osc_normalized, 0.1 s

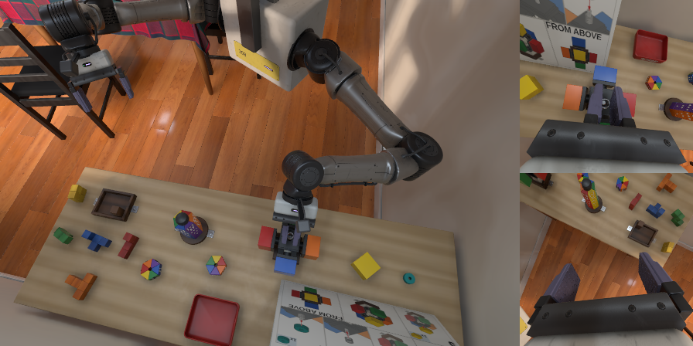R 560 -59 348, 26 46 -85, 90 -43 4, 94. L 506 478 196, 60 33 -73, 49 -87 0, 15. Base. Camera 647 544 864, -30 -32 -90, -65 75 -5

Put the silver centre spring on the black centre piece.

[0.000, 0.000, 0.000, 0.000, 0.000, 0.000, -1.00, 0.001, 0.003, -0.007, 0.000, 0.000, 0.000, 0.76, 0.000, 0.000, 0.000]
